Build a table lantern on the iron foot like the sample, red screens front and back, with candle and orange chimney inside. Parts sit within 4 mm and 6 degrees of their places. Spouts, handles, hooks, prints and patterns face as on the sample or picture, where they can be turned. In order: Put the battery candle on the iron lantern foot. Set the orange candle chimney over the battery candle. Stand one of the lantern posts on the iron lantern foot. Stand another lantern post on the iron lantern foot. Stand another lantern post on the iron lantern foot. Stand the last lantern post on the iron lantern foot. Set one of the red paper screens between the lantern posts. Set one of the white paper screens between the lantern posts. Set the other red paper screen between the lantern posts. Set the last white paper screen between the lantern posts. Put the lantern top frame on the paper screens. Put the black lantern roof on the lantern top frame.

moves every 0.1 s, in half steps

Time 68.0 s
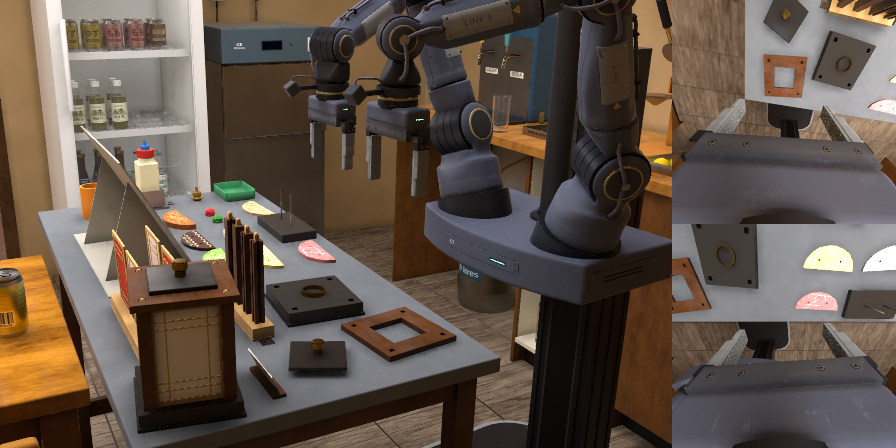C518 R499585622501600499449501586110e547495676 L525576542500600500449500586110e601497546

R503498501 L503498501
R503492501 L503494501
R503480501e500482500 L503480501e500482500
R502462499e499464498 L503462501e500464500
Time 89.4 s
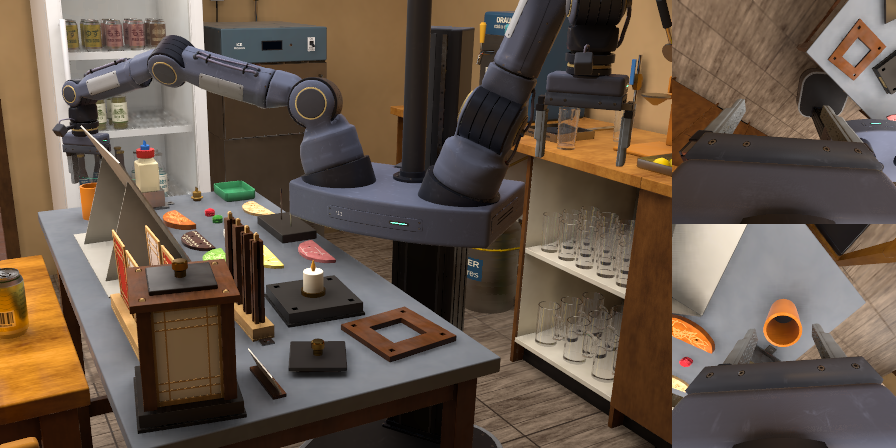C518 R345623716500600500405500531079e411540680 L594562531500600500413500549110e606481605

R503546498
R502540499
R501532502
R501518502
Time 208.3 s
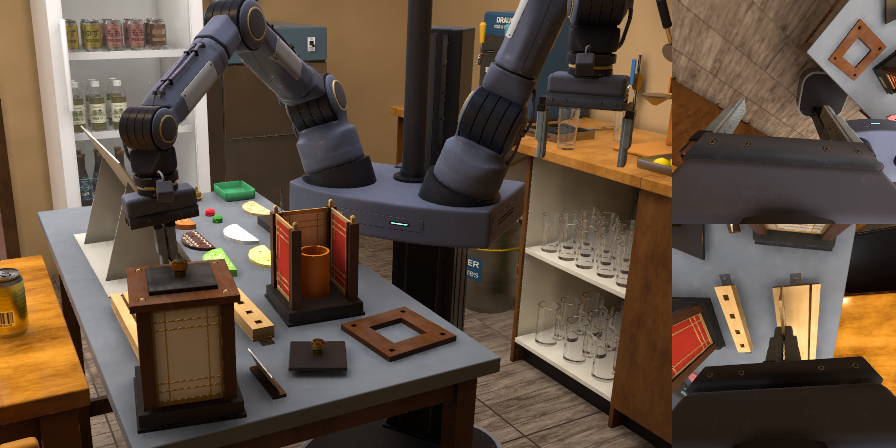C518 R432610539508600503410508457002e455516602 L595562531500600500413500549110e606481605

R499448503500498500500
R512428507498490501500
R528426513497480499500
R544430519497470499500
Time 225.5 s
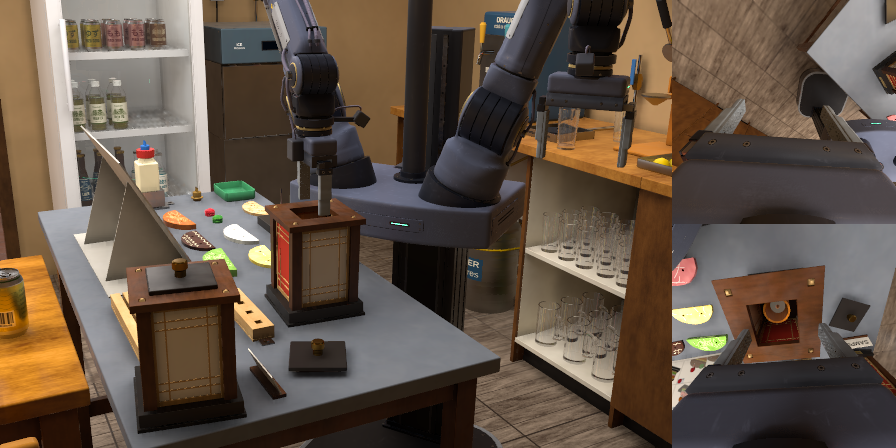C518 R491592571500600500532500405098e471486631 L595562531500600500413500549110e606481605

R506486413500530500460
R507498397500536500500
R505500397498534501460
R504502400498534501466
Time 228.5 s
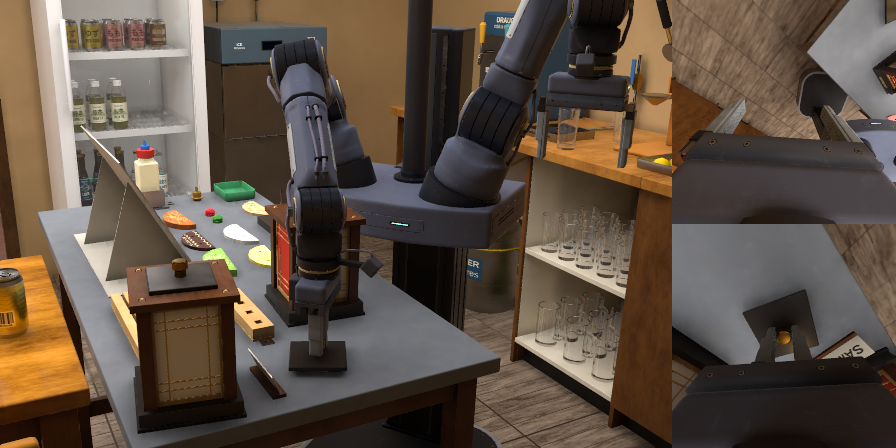C518 R494638521500600499475499403021e485533584 L595562531500600500413500549110e606481605

hold
hold
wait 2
R498474504
R498446508
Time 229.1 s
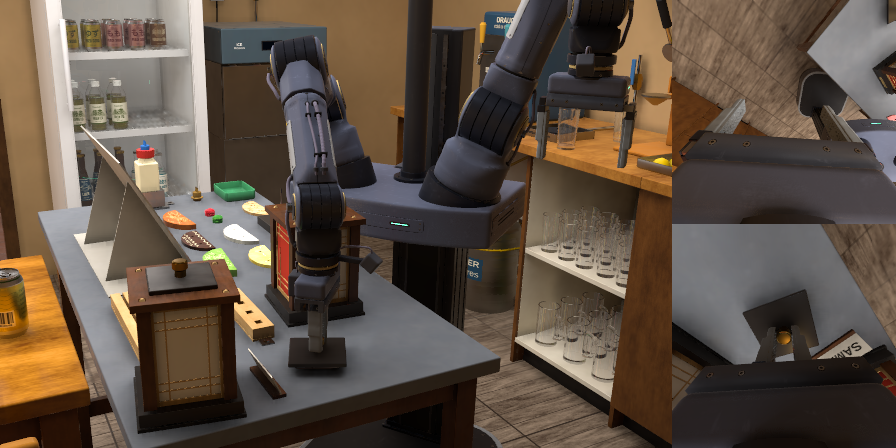C518 R494635521500600499475499403020e485532585 L595562531500600500413500549110e606481605

R499420520500498500500
R498406534500494500500
R497396540500492500500
R497396543500492500500
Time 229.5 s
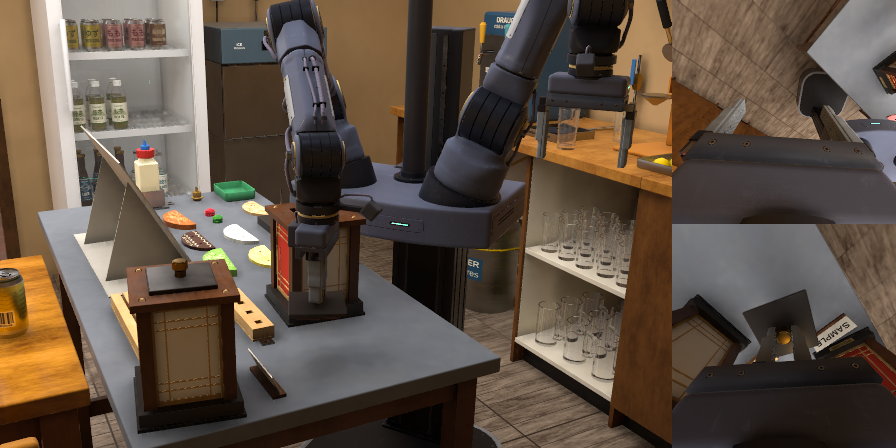C518 R493616528500600499479499402020e483516593 L595562531500600500413500549110e606481605

R497398543503492501500
R498396542503492501500
R497396543500492500500
R497404547500492500500
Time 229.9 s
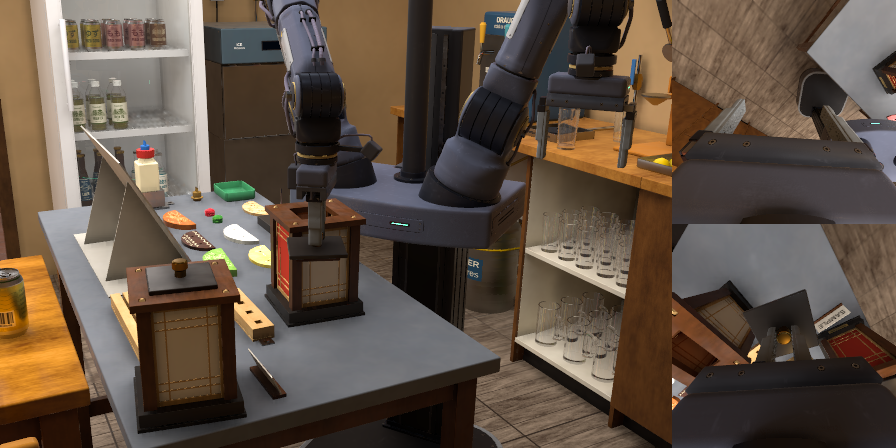C518 R493594536500600499485499401020e480502604 L595562531500600500413500549110e606481605

R496428567500490500500
R495458584502486499500
R493478600500482500500
R491492608501480502500
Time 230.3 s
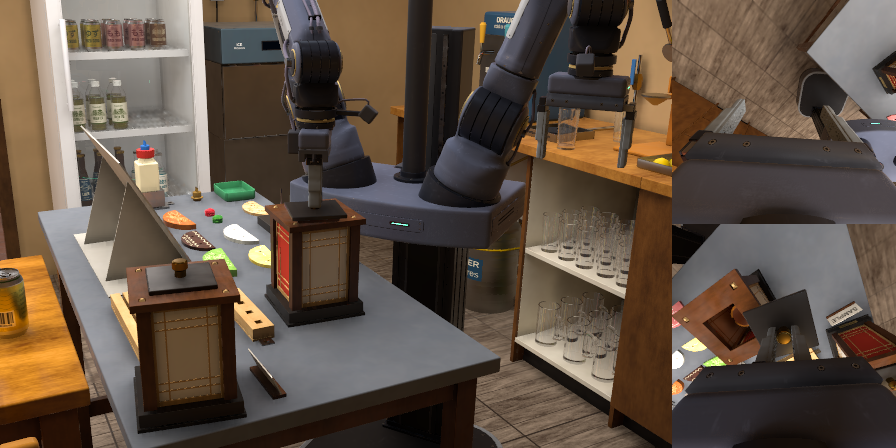C518 R492586555500600499496499400020e476490620 L595562531500600500413500549110e606481605

R492498610503480501500
R493502607503480501500e486468574
R494510587500484500500
R498516563500488500500
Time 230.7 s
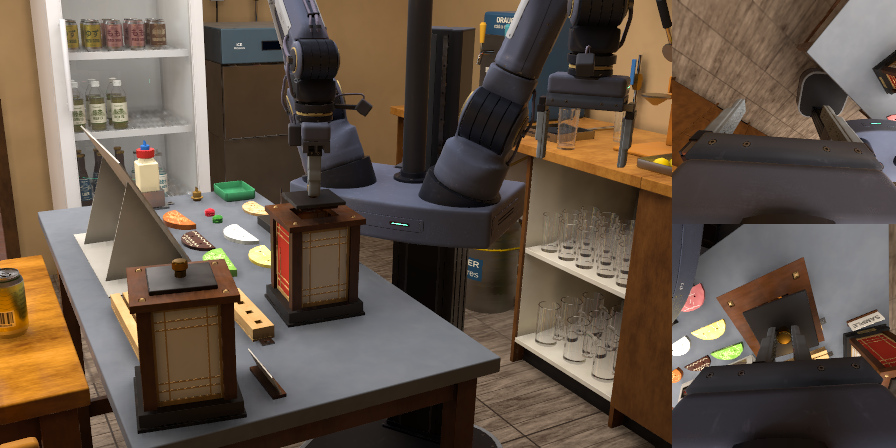C518 R491588574500600499509499400020e473483635 L595562531500600500413500549110e606481605

R498512534
hold
hold
hold
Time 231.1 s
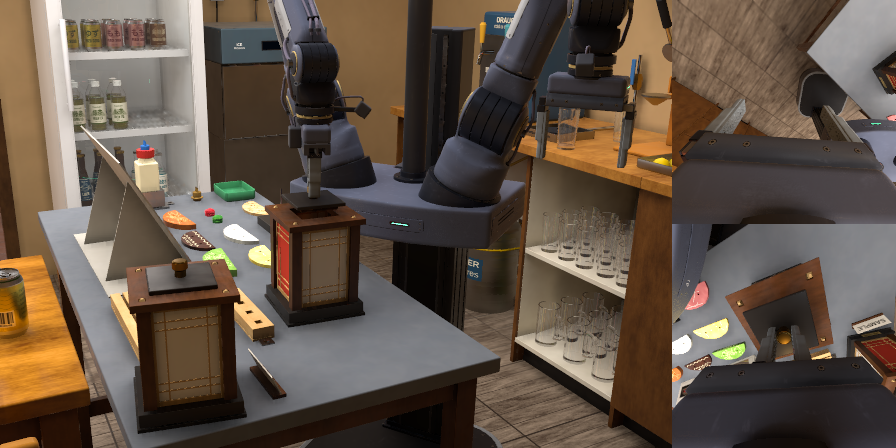C518 R491589577500600500511500401020e472483637 L595562531500600500413500549110e606481605

R500504500499500498500
R502510499499498498500
R500512500499498498500
R501514502
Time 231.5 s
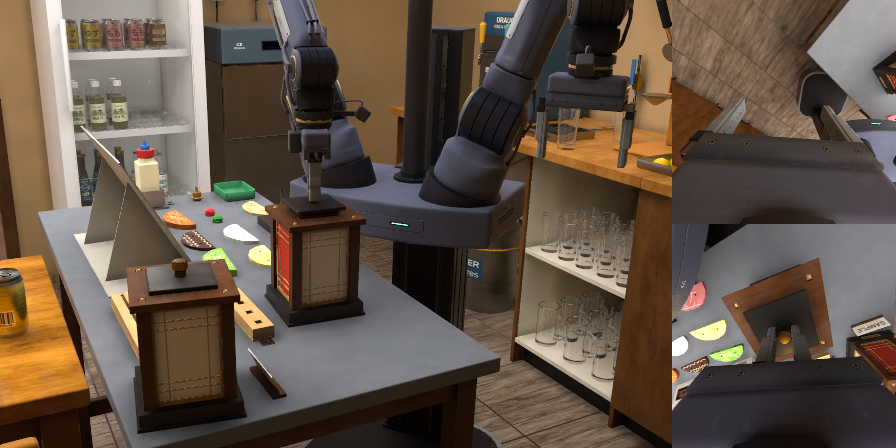C518 R491591576501600499512499401020e472483635 L595562531500600500413500549110e606481605

R499514503497500499500
R498514504
hold
R499502503
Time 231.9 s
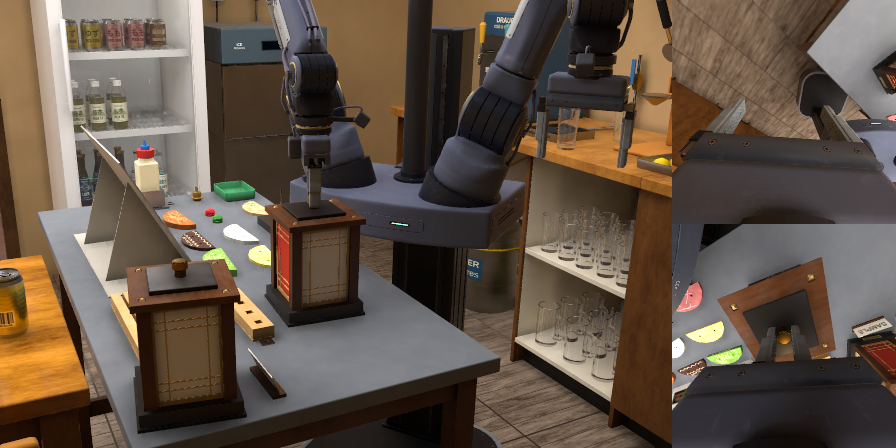C518 R491594577501600498512498401020e472484634 L595562531500600500413500549110e606481605

hold
hold
R499500503500500500524
hold
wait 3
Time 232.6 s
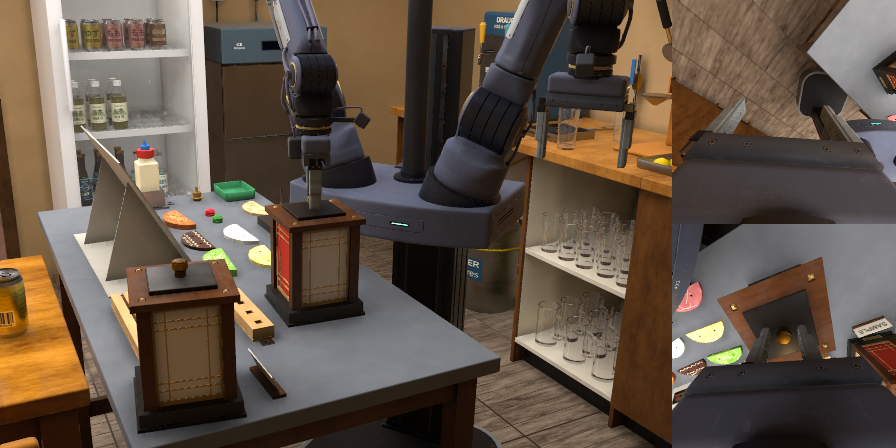C518 R491594577501600498512498401044e472484634 L595562531500600500413500549110e606481605

hold
hold
hold
R499476503
R499450503500502500536
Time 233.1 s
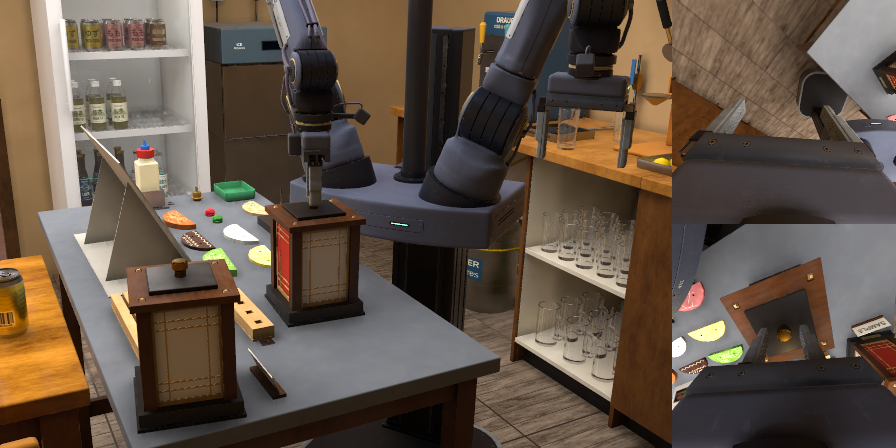C518 R491590577501600498511498401044e472483635 L595562531500600500413500549110e606481605

R501426502
R501414502
R499420503
R499438503
